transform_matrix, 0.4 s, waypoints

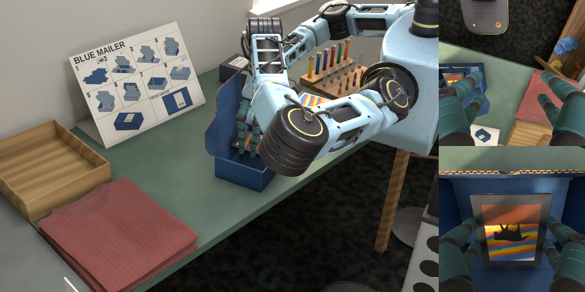R 454 -4 877, -1 0 -100, -2 100 0, 89, tips 19 -53 132, 19 52 132, -19 53 132, -19 -53 132. L 318 258 1131, 0 0 -100, 1 100 0, 78, tips 19 47 131, 19 -47 131, -19 -47 131, -19 47 131. Base. Camera -128 1197 1807, 41 -70 -58, -86 -51 0
right matrix: -1.000 -0.019 -0.006 0.454 -0.019 1.000 -0.002 -0.004 0.006 -0.002 -1.000 0.877; gripper: 0.089; thumb: 0.019 -0.053 0.132; index: 0.019 0.052 0.132; middle: -0.019 0.053 0.132; ring: -0.019 -0.053 0.132
left matrix: -1.000 0.008 -0.003 0.318 0.008 1.000 0.001 0.258 0.003 0.001 -1.000 1.131; gripper: 0.078; thumb: 0.019 0.047 0.131; index: 0.019 -0.047 0.131; middle: -0.019 -0.047 0.131; ring: -0.019 0.047 0.131
base: 0.000 0.000 0.000

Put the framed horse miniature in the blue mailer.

right matrix: -1.000 -0.019 0.005 0.455 -0.019 1.000 -0.005 -0.003 -0.005 -0.005 -1.000 0.825; gripper: 0.074; thumb: 0.019 -0.036 0.133; index: 0.019 0.024 0.132; middle: -0.019 0.026 0.132; ring: -0.019 -0.026 0.132
left matrix: -1.000 0.008 -0.003 0.318 0.008 1.000 0.002 0.258 0.003 0.002 -1.000 1.131; ring: -0.019 0.048 0.131
